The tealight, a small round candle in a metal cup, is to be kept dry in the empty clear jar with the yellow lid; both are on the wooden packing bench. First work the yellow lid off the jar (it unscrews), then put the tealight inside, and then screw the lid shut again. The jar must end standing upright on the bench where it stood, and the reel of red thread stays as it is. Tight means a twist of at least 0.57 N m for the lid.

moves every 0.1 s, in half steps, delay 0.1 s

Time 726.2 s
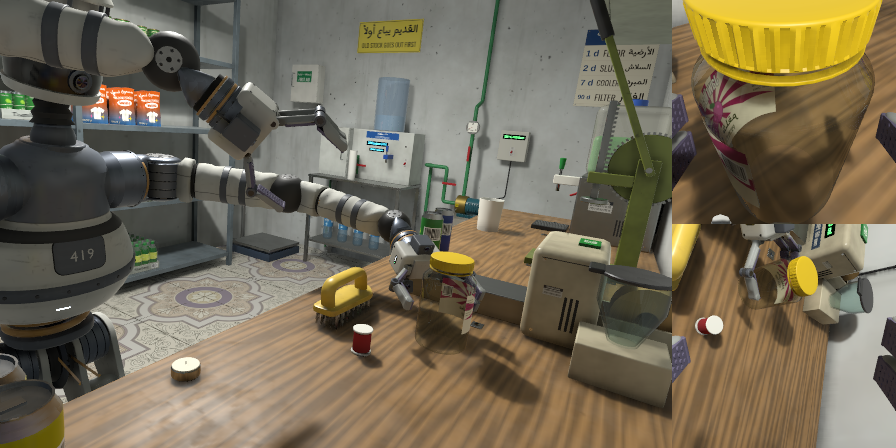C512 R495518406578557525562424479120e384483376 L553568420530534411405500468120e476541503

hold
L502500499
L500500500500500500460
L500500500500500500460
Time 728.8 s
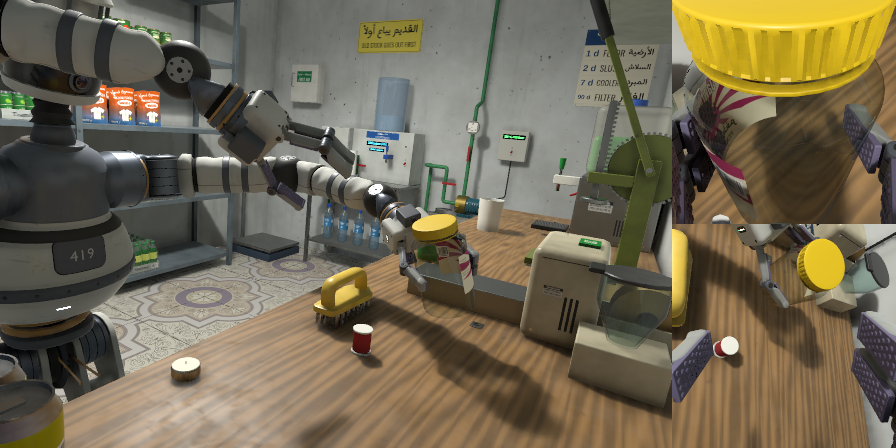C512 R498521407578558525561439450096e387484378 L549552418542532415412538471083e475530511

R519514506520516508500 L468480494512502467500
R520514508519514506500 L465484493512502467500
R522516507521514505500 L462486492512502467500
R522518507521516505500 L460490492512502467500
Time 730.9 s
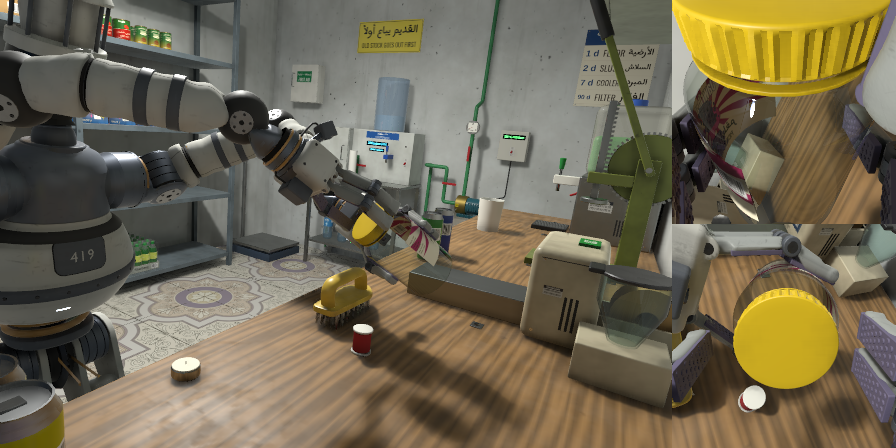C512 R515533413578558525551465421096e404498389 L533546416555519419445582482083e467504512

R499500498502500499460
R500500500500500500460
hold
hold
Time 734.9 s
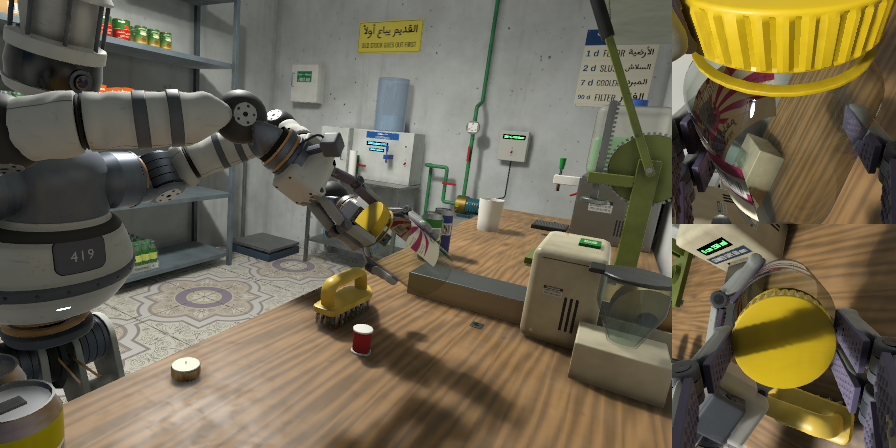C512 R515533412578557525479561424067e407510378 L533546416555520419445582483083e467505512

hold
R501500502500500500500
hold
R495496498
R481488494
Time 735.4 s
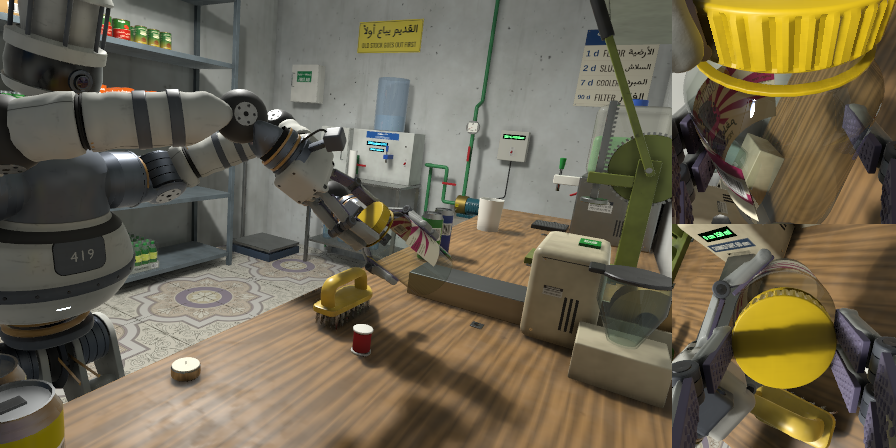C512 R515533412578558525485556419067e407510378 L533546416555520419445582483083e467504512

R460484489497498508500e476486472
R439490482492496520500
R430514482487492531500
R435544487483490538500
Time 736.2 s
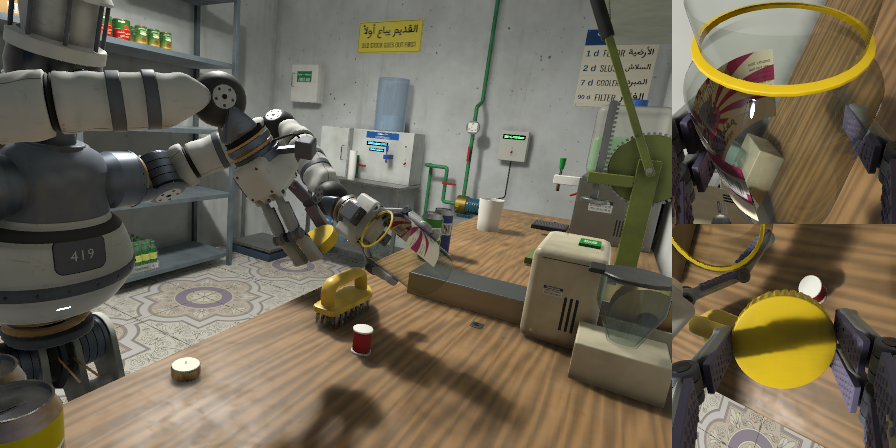C512 R495542408554581520477538410067e401506372 L533546416555520419445582483083e467504512

R444572491483492538500
R446572492483492538500e515518512
R448574491483492538500e520524517
R456576493483490538500e524530524
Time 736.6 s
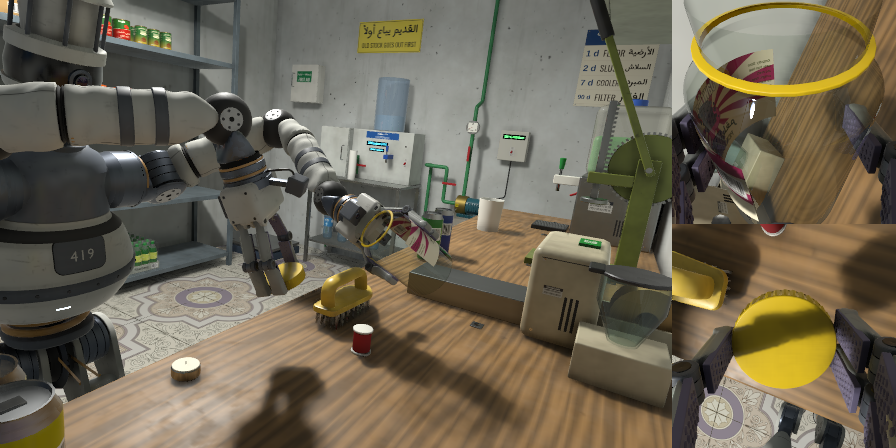C512 R484556406532594513475522406067e403508373 L533546416555520419445582483083e467504512

R463580494483490536500
R473586496483492536500
R483576498486494530500
R491562500489496522500
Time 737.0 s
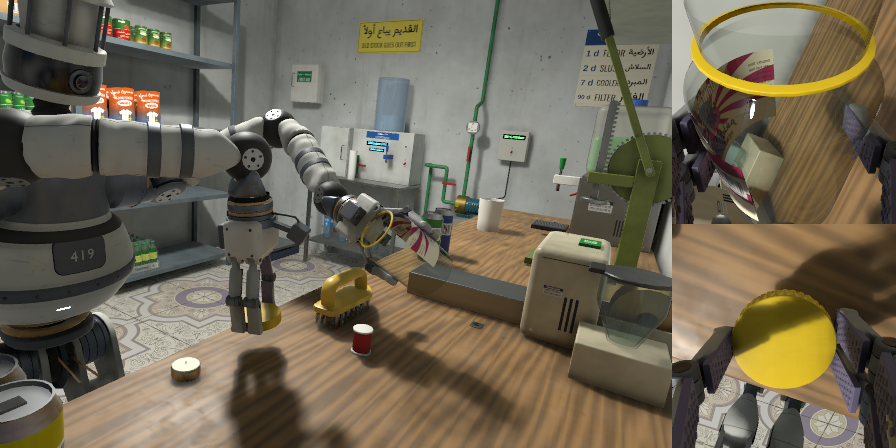C512 R477572405507600504477505403067e408514379 L533546416555520419446582483083e467504512

R496546500
R500532500497498504500
R500520500
hold
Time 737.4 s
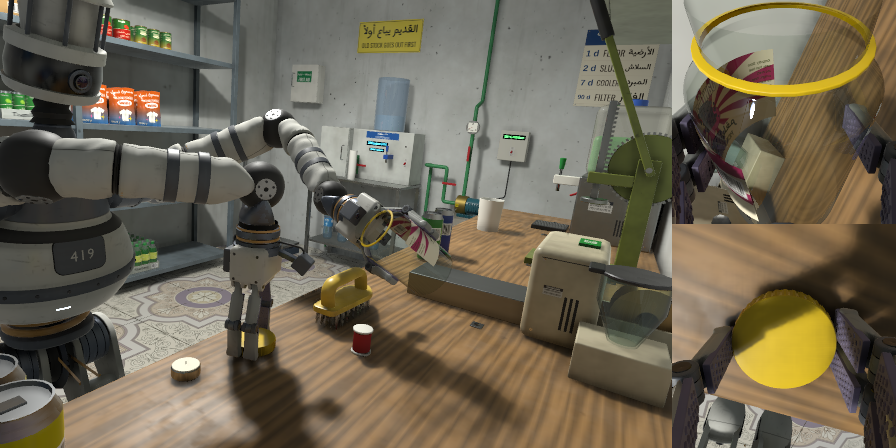C512 R476581405500600500479500402067e412520384 L533546416555520419446582483083e467504512

R500504500
hold
hold
R500500500 L500498500
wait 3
R500500500500500500521
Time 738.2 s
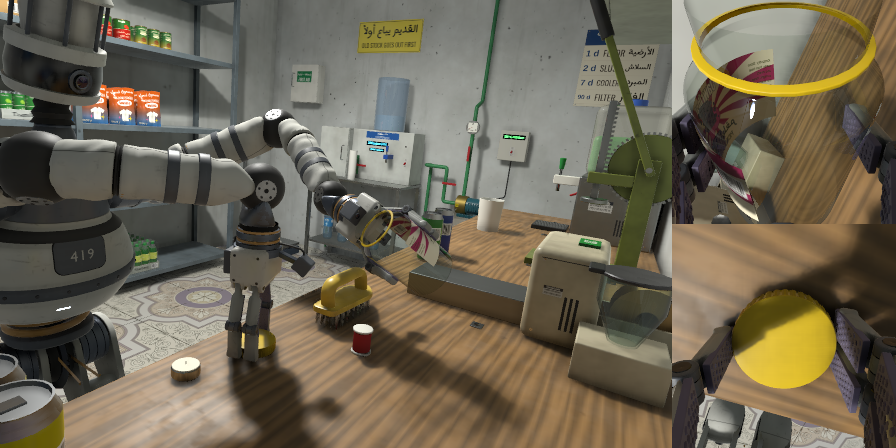C512 R476581405500600500479500402067e412520384 L533546416555520419446582483083e467504512

hold
hold
hold
hold
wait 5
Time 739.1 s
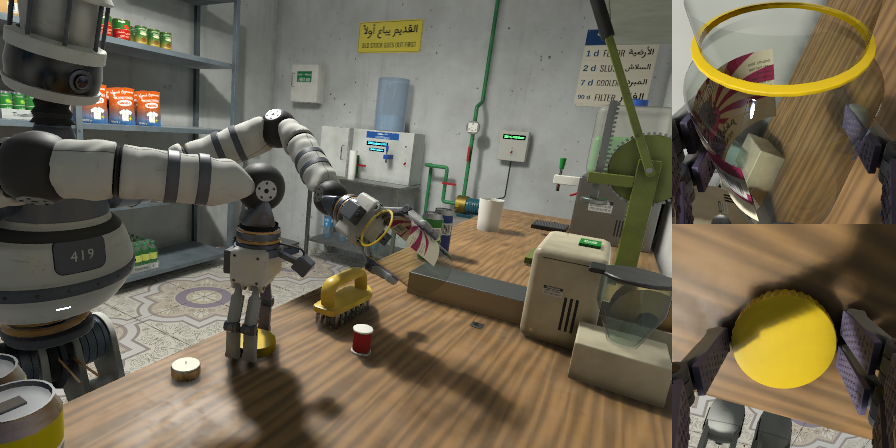C512 R476581405500600500479500402086e412520384 L533546416555520419446582483083e467504512

hold
R500484500
R499464498500500500474
R487446484
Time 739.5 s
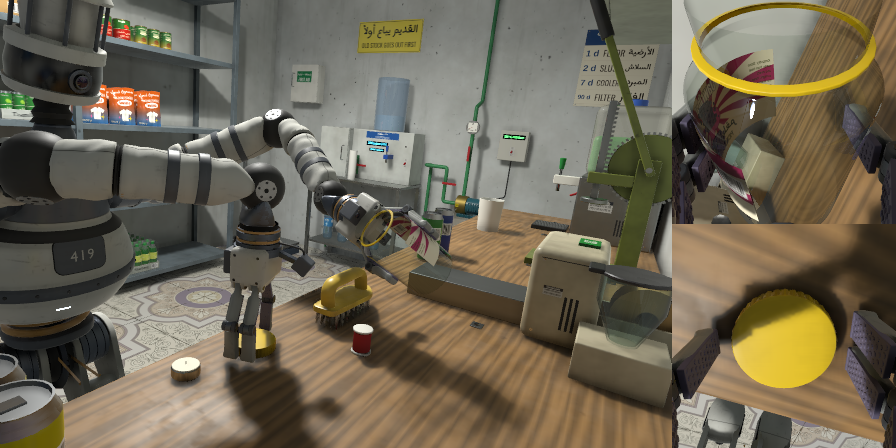C512 R476580405500600500479500402088e412520384 L533546416555520419445582483083e467504512

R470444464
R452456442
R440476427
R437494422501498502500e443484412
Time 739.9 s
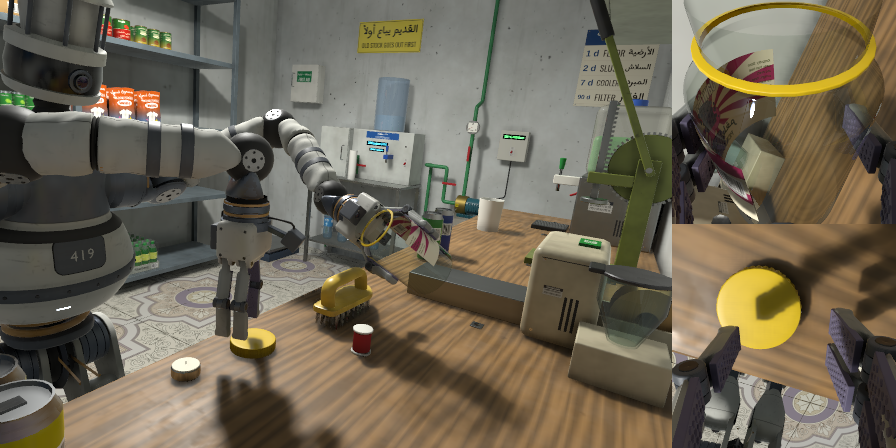C512 R471570399501600500479500402062e407512377 L533546416555520419446582483083e467504512

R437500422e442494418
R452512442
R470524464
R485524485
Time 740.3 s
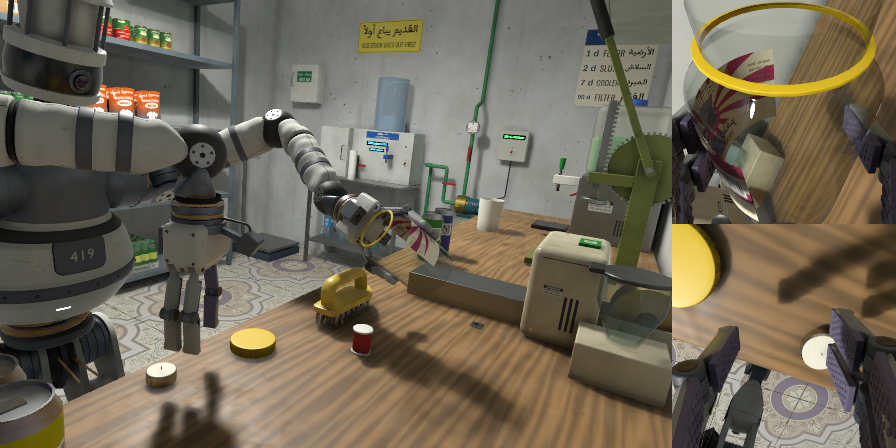C512 R460569385501600500480500402062e396510361 L533546416555520419446582483083e467504512

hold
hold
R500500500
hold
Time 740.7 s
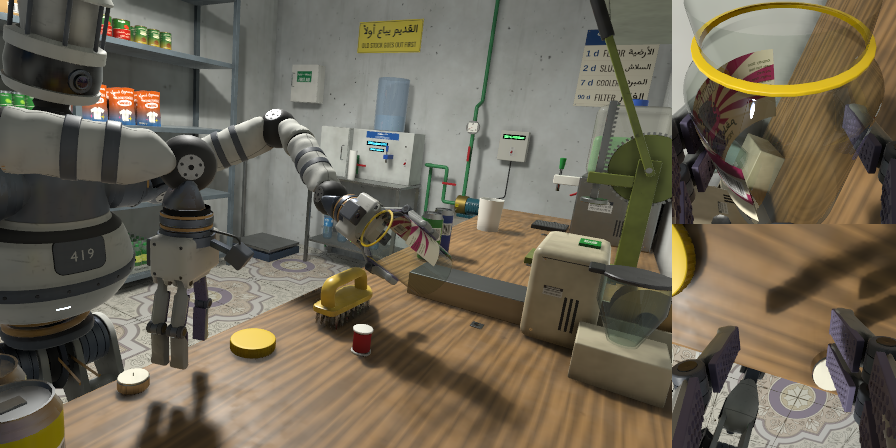C512 R458572383500600500480500402062e395511360 L533546416555520419446582483083e467504512

R495502496500500500496 L500500500
R483502489500502500500
R467500479500506500500
R450500469500510500500
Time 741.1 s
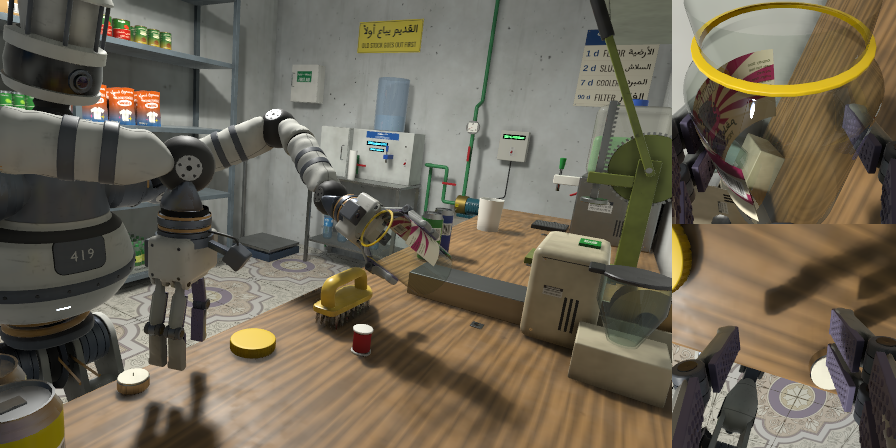C512 R457573382500600500480500402062e394510358 L533546416555520419445582483083e467504512

R444508466500512500500
R448522468501512502500
R460532475501510502500e468516469
R479532486
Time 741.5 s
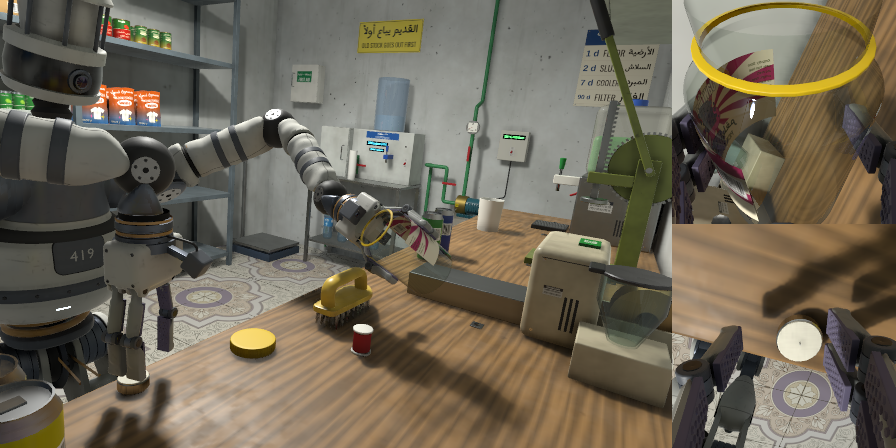C512 R447574376501600500472500404058e384509351 L533546416555520419446582483083e467504512

R493524495
R500514500
hold
R500500500
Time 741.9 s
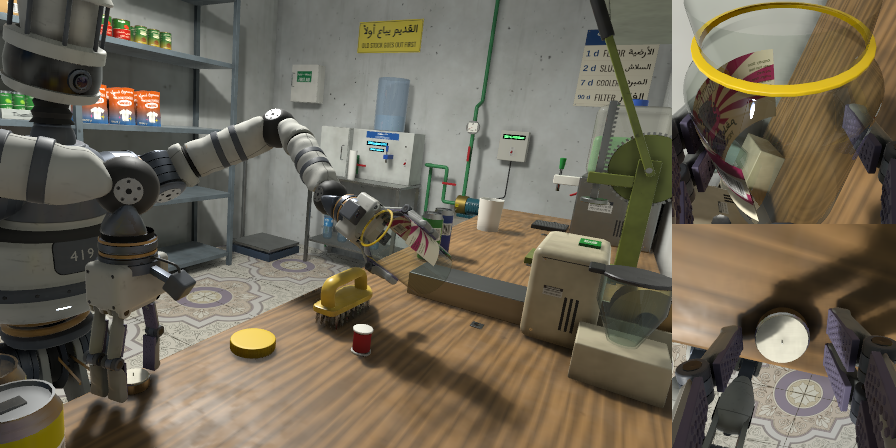C512 R444579374500600500470500405058e382512348 L533546416555520419445582483083e467504512

R498500501500500500472
hold
R500500500
hold
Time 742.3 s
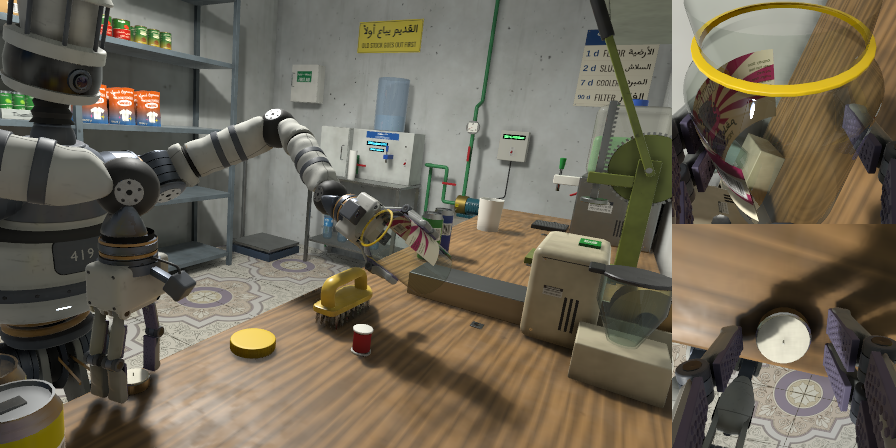C512 R444580374500600500470500405058e382512348 L533546416555520419446582483083e467504512

hold
hold
hold
hold
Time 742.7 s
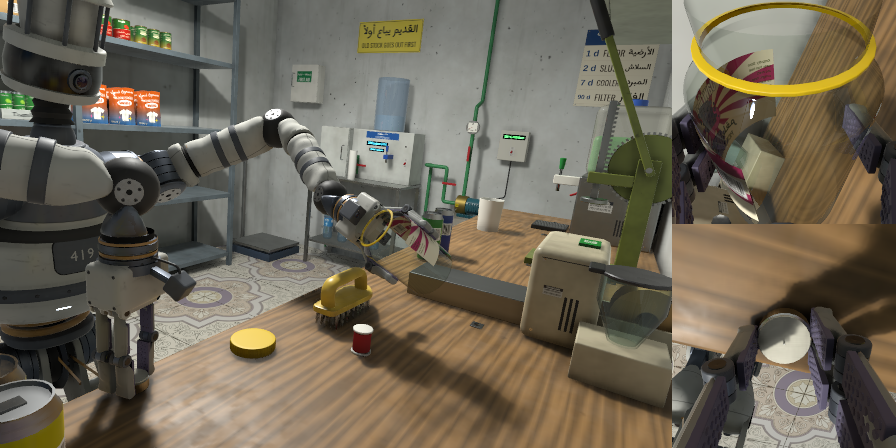C512 R444580374501600500470500405035e382512348 L533546416555520419446582483083e467504512

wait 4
R500502500
hold
hold
R502478499499498498500
R503452501501496493500
R513422507502492481500
R526408516502488474500
R545408526502486470500e488474506
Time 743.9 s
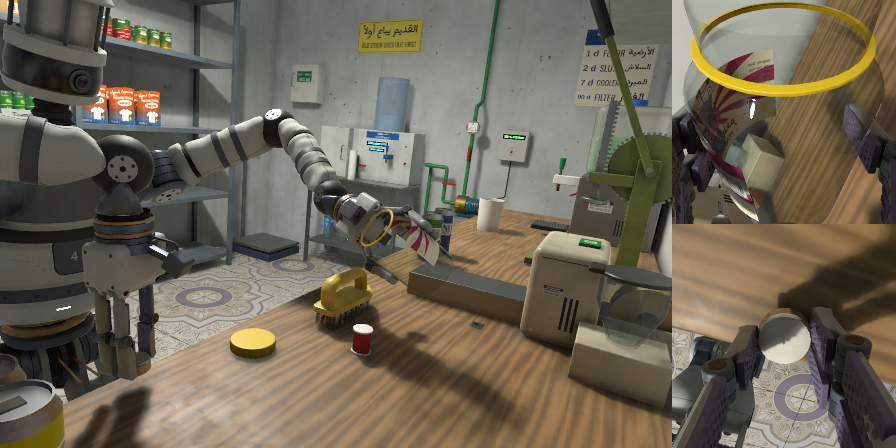C512 R445571375506600501473502404035e379508348 L533546416555520419446582483083e467504512

R564418537503486467500
R575432545503486467500
R581440548503486467500
R585442551502486465500
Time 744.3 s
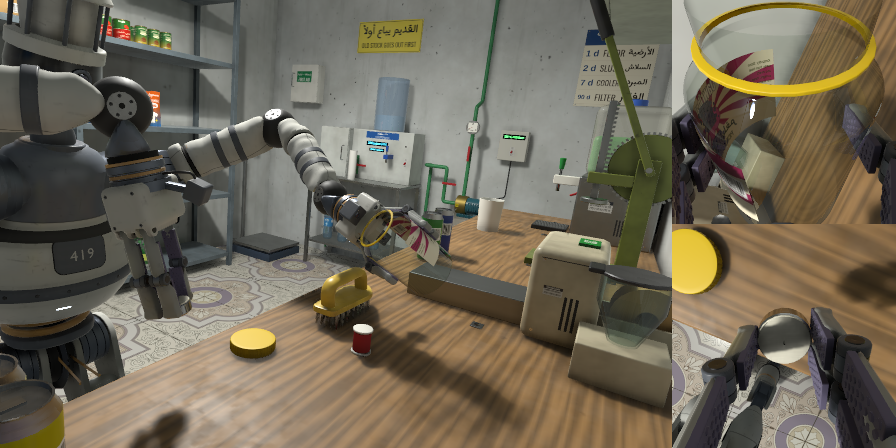C512 R456555381527596504484508402035e379503351 L533546416555520419445582483083e467504512

R585444551502484465500e531498525
R586444553504484464500
R585446551504486464500
R585444551504486464500
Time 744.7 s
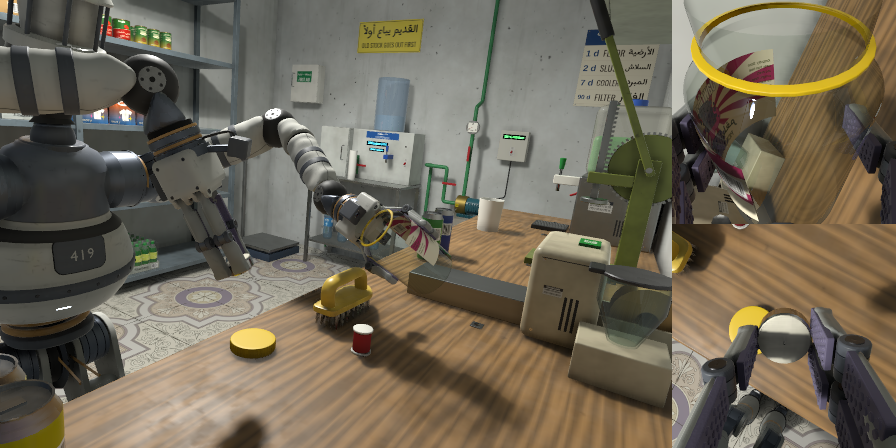C512 R473543391547588509496512401035e386502357 L533546416555520419446582483083e467504512

R587442552502486465500
R586444553502486465500
R587448552502486465500e538516534
R591466550504484464500
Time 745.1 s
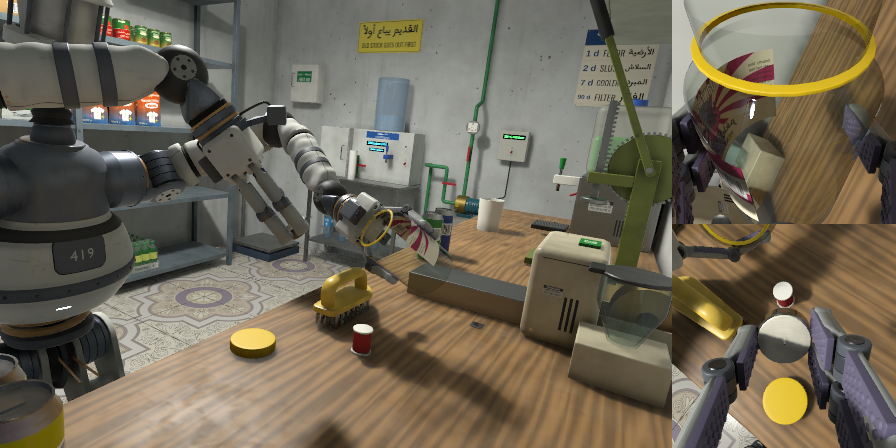C512 R490532401564575516509513401035e393501364 L533546416555520419446582483083e467504512

R593490544503486467500
R578510534501490472500
R557522523502494481500
R535522511
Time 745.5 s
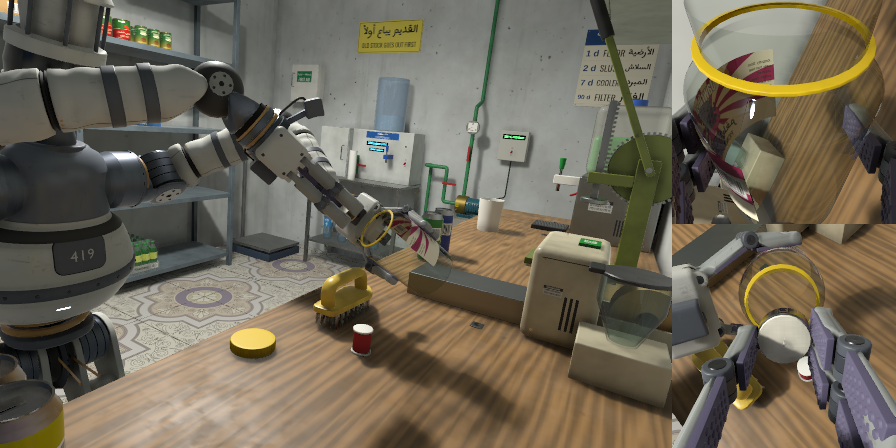C512 R507528410576561524521512403035e402507372 L533546416555520419446582483083e467504512

R522518507
R511510503
hold
hold
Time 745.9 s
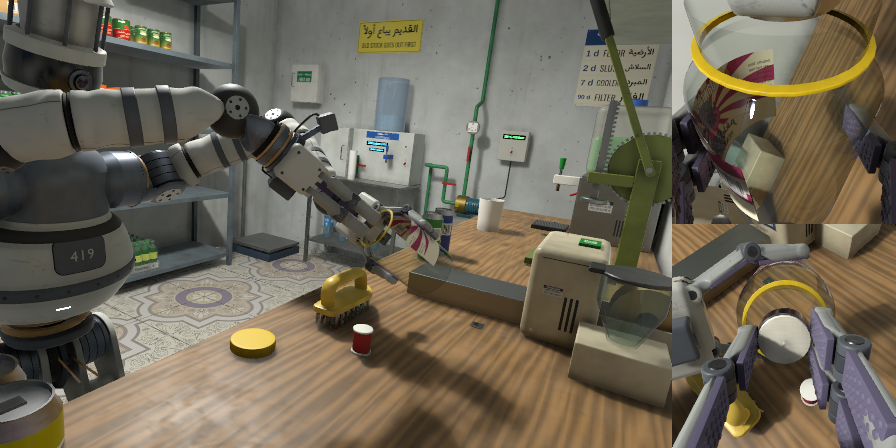C512 R512532412578558525523511403035e405511375 L533546416555520419446582483083e467504512

hold
R500502500500500500514
hold
hold
hold
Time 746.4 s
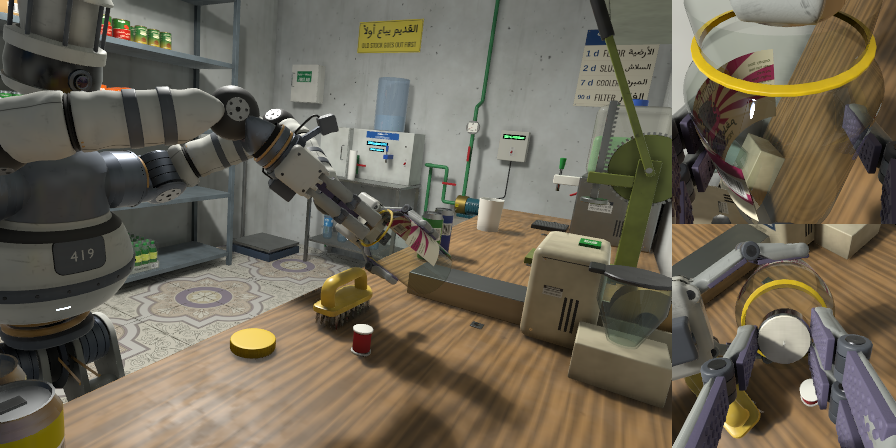C512 R512532412578557525523511403041e405511374 L533546416555520419446582483083e467504512

hold
hold
R495494498
R483486493499502503500
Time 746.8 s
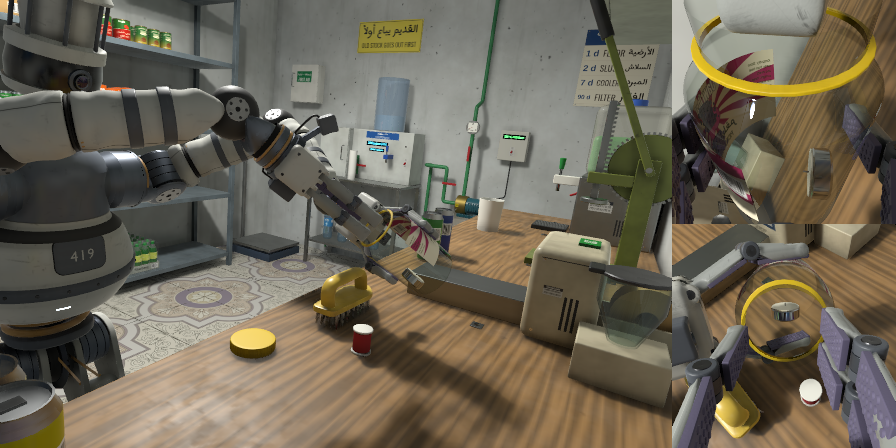C512 R512532412578557525523511403050e405511374 L533546416555520419445582483083e467504512

R465488489499504512540
R448500486497508524540
R441520486497512533540
R444542488495514539540e495488503
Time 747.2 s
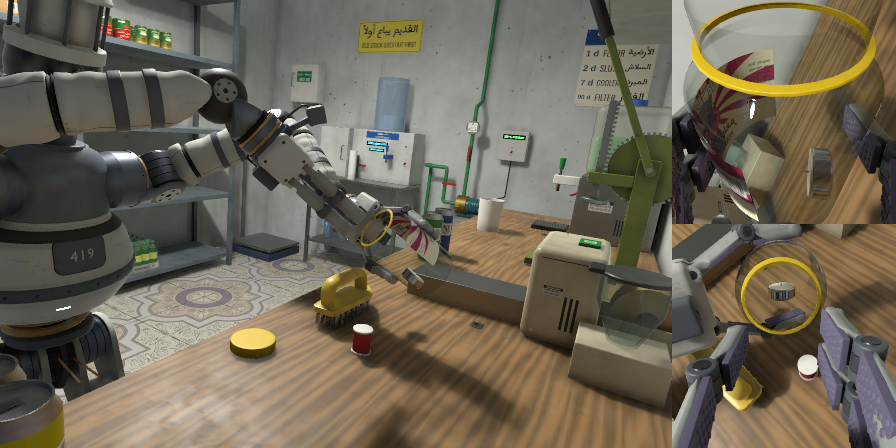C512 R505531409573565521517512402050e402507372 L533546416555520419446582483083e467504512

R449560493495514539540e504500507
R453566493495512539540
R452562493494512537523
R450566494495512539500
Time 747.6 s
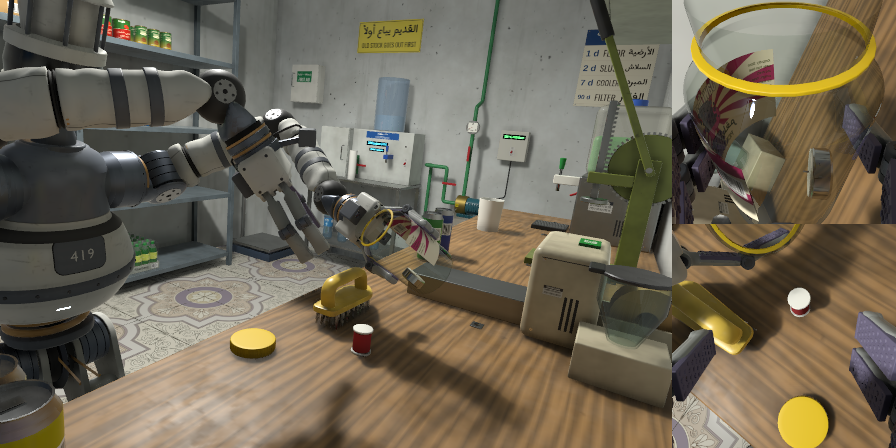C512 R495541408556582513505512401094e401505373 L533545416555520419446582483083e467504512

R450566494495514539500
R451566492495514539500
R452564493495514539500
R454566494495512539500
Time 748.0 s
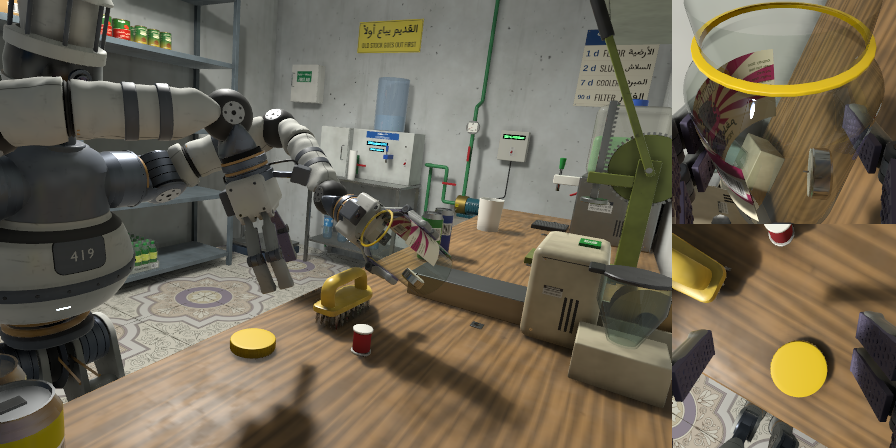C512 R485554406535594506493509401094e403506375 L533546416555520419445582483083e467504512

R459570494495514539500e529534526
R467572497495512539500
R477564499495512534500
R488552499496508527500
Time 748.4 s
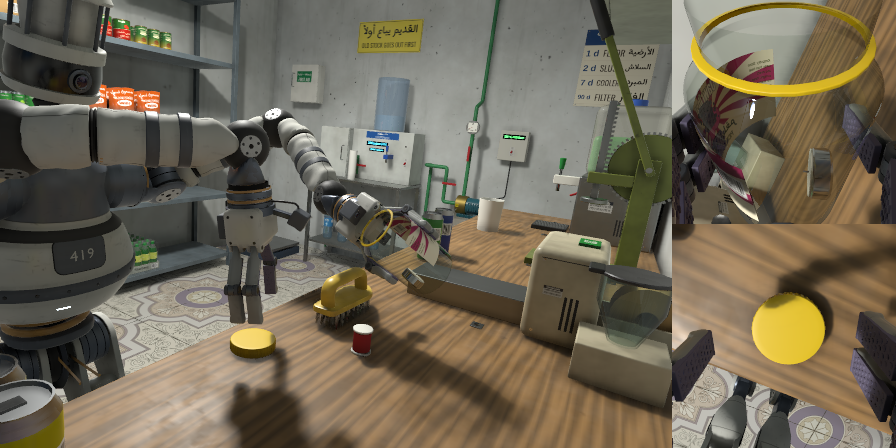C512 R477568405510599502483503402094e408512379 L533546416555520419446582483083e467504512

R496532500497506515500
hold
hold
R500500500
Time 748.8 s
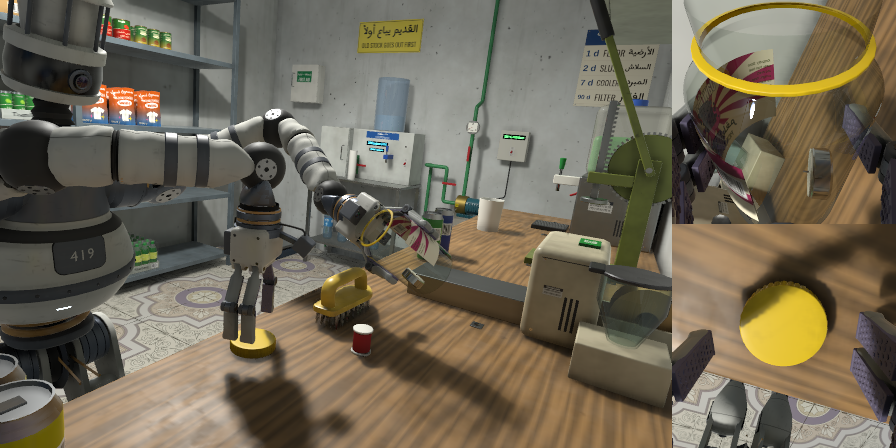C512 R476574405500600500479500402094e412517385 L533546416555520419446582483083e467504512

hold
R500504500500500500493
R500518500
R500534500
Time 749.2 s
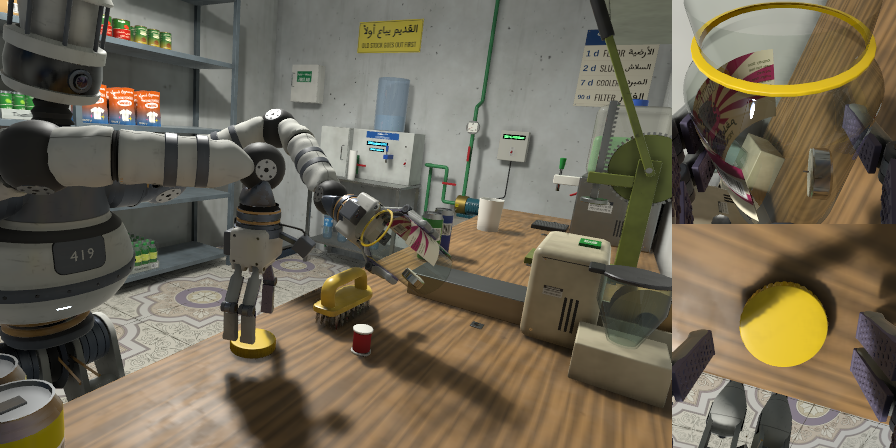C512 R476574405500600500479500402094e412517385 L533546416555520419446582483083e467504512

R500538500
R500530500
R500514500
hold
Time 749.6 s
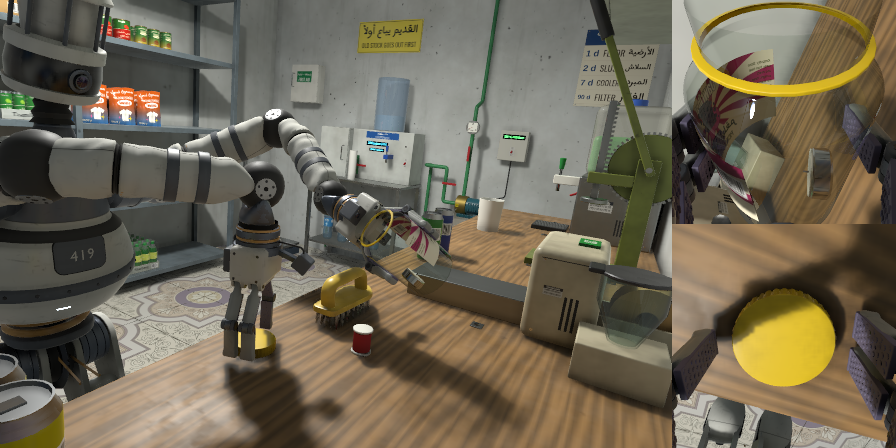C512 R476581405500600500479500402087e412520384 L533546416555520419446582483083e467504512

hold
R500502500500500500460
R500502500500500500460
R498500501500500500460
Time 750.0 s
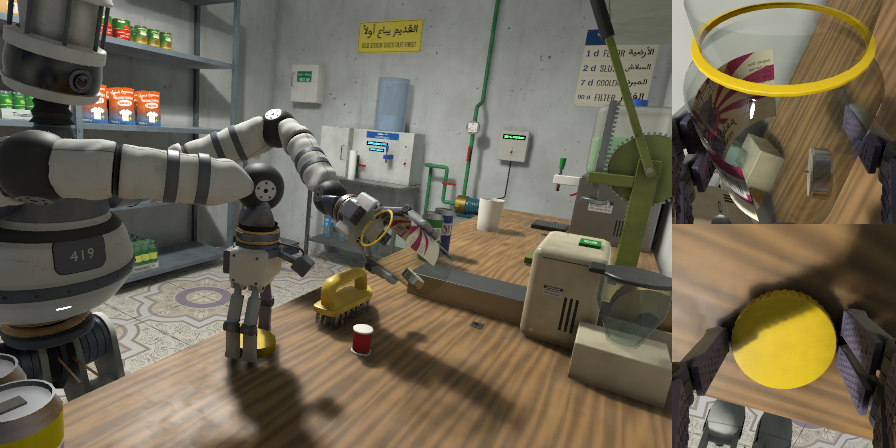C512 R476581405500600500479500402068e412520384 L533546416555520419446582483083e467504512

R500500500500500500490
R500500500500500500490
R500500500500500500490
hold
hold
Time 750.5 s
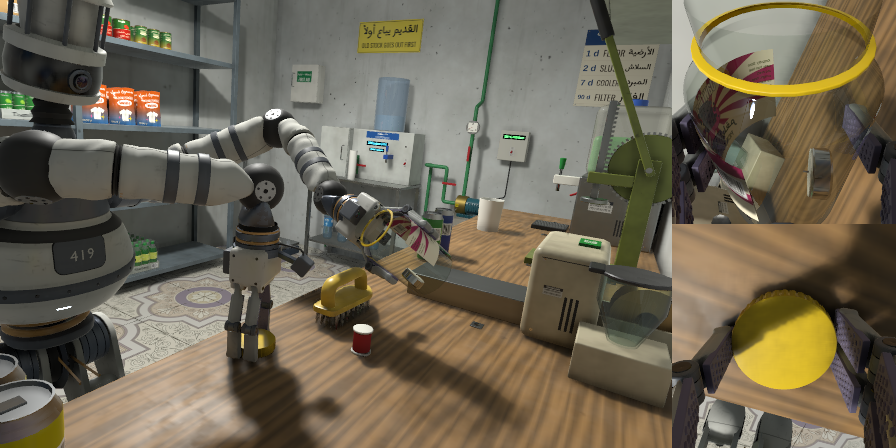C512 R476581405501600500479500402067e412520384 L533546416555520419446582483083e467504512

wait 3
R500480500503500496500
R503456501504502491500
R507432501510504481500e475462461
R511422503513506473500e468460451
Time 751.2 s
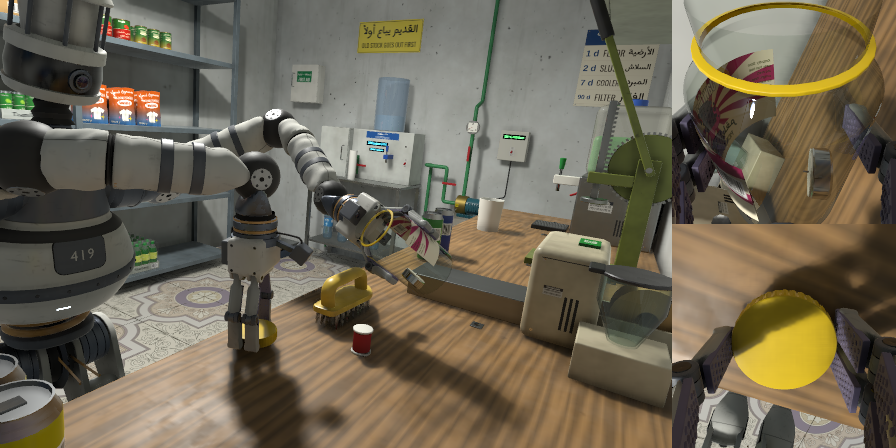C512 R477575405505600501478503402067e411517382 L533546416555520419446582483083e467504512

R521418502517508467500
R530416505517510467500
R539420505517510468500
R544422507517508467500
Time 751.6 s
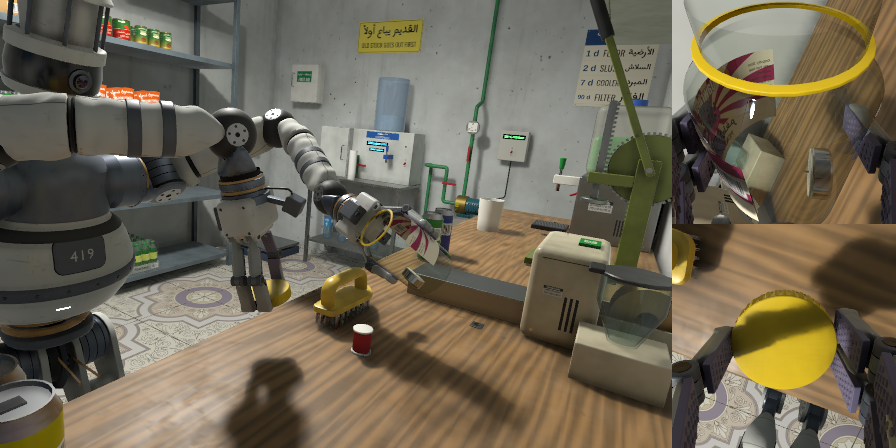C512 R481559406527596511475518405067e404509374 L533546416555520419446582483083e467504512

R548426507516508465500
R550426506516508465500
R550426506516508465500e490496489
R553426506517508464500
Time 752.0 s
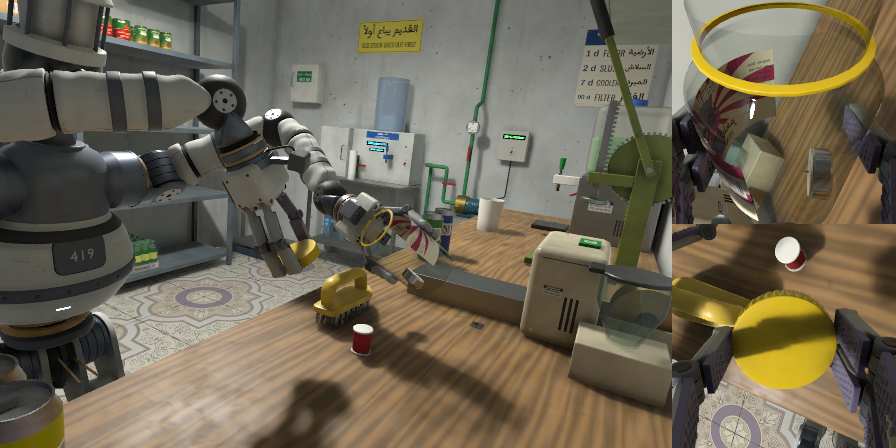C512 R491544407548586518475534409067e401505372 L533546416555520419446582483083e467504512

R553426506517508464500
R554434508516508465500
R563454513516510465500
R569480516515510468500
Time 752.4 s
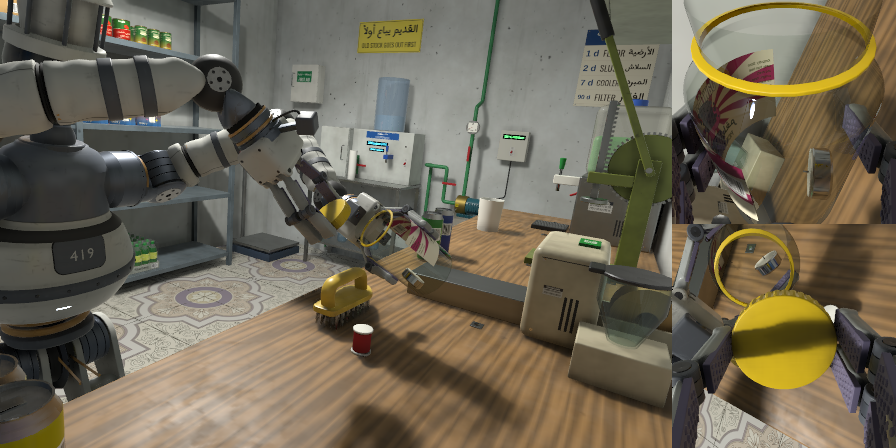C512 R502530409568569524480549415067e400505372 L533546416555520419446582483083e467504512

R559504514510506477500
R541514510506502486500
R521514505
hold
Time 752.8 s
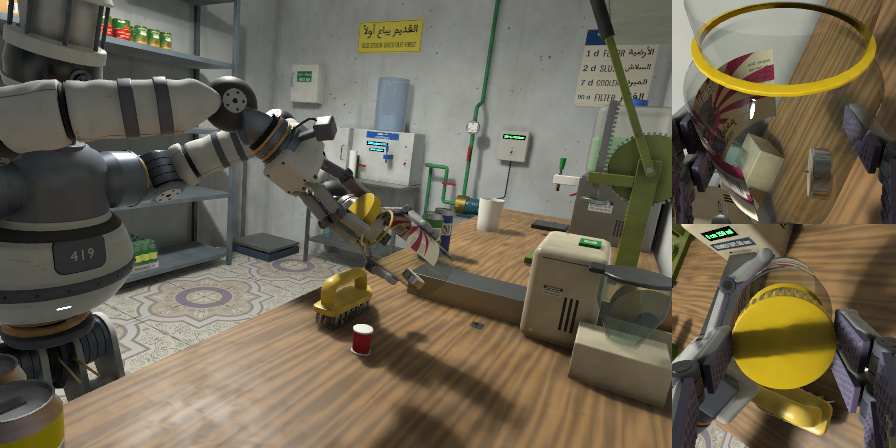C512 R512530411578558526485557419067e404508375 L533546416555520419446582483083e467504512

hold
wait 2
R503502501
R506504503
R507506505
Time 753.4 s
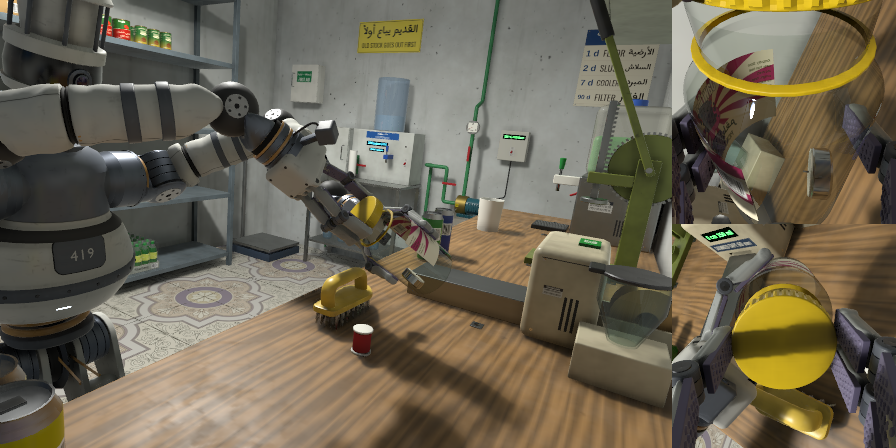C512 R512531411578557525485557419067e405509375 L533546416555520419446582483083e467504512

R506506503
R508506503
R508506503
R510508502
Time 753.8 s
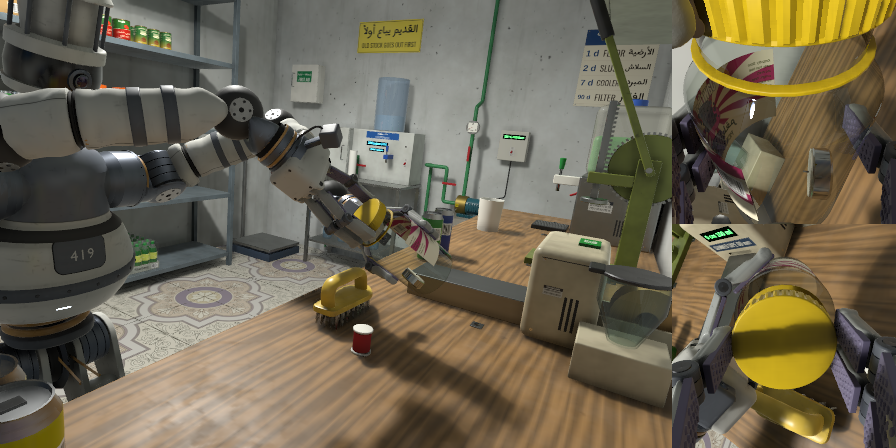C512 R514532412578558525485557419067e406510377 L533546416555520419446582483083e467504512

R508506503502502499500
R505504502513510503500
R504502503529522508500
R503500501554542517500
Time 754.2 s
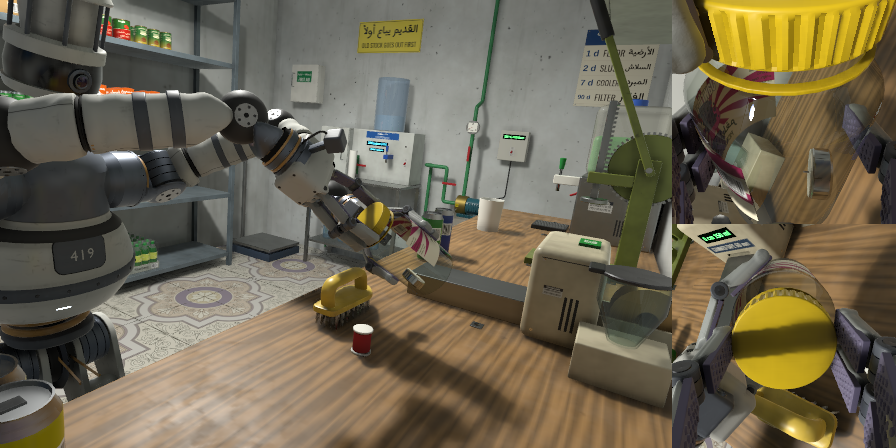C512 R515533412578557525482559421067e407511378 L533546416555520419446582483083e467504512

R503500501578558525500e501500502
R503502501592566529500
R503502501594570530500
R503500501594570530500
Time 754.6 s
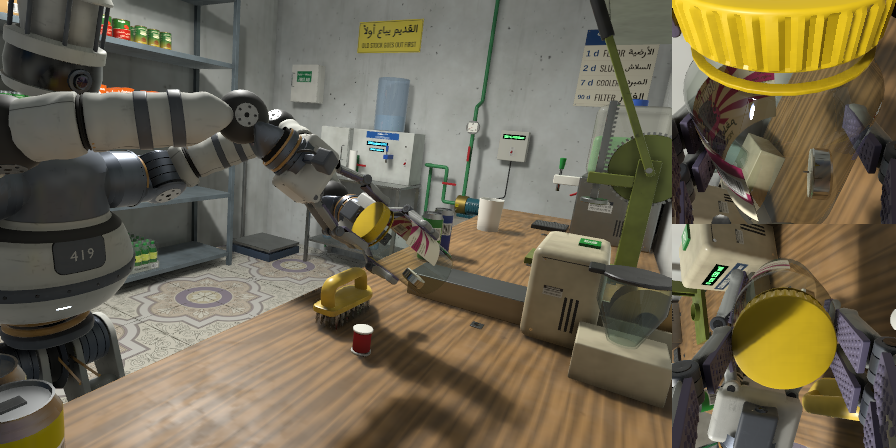C512 R515533412578558525451581467067e407510378 L533546416555520419445582483083e467505512

R501500502593570528500
R503502501593570528500
R503502501594570530500
R503500501594570530500e501496506
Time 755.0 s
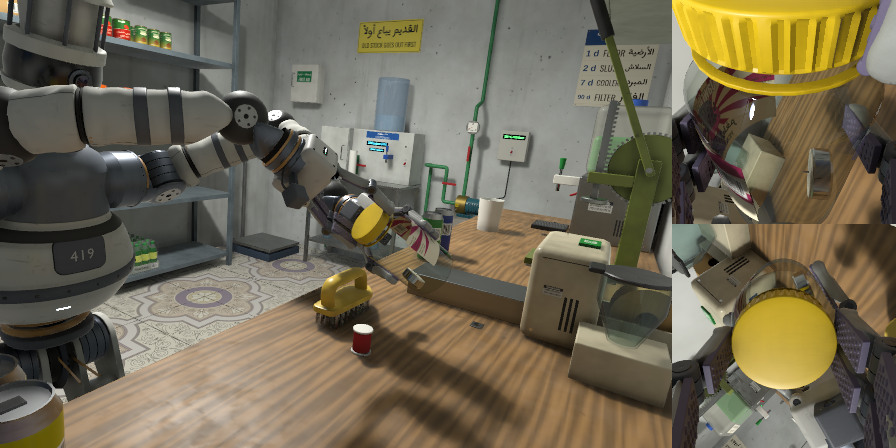C512 R515533413578557525438564545067e406508379 L533546416555519419446582483083e467505513

R503500501593570531500
R503500501592570529500 L497498499500498500500
R503502501593570528500 L499500498
R503502501594570530500
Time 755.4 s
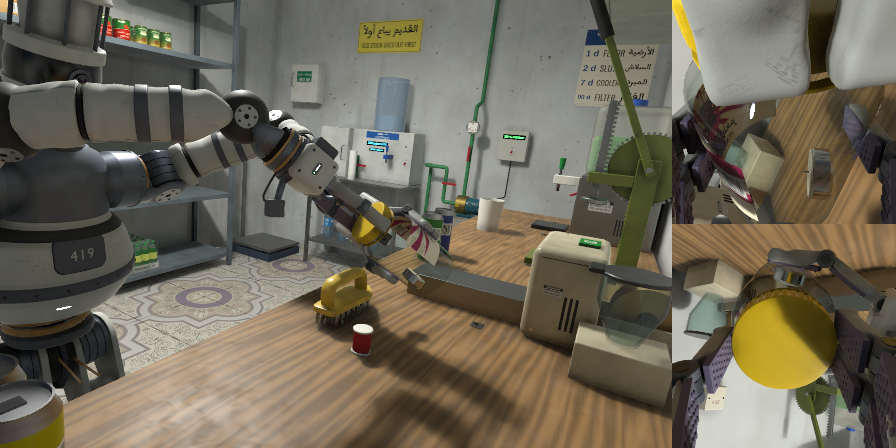C512 R516533413578558525465506594067e406507380 L533546416555519419445582483083e467505513

R503502501594570530500
R503500501593570531500
R503500501593570531500
R503500501593570531500e501492511
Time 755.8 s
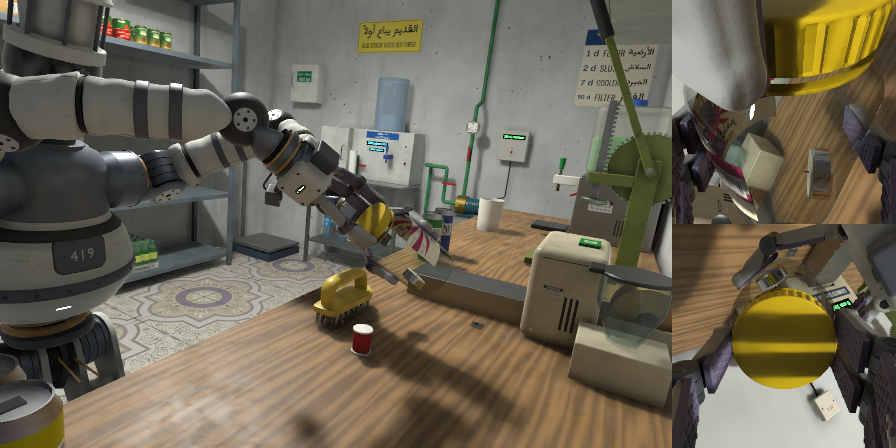C512 R516533413578557526515443581067e405504382 L533546416555520419445582482083e467504512

R503502501593570531500
R501502502587566529500
R501500502581560526500
R501500502567550521500
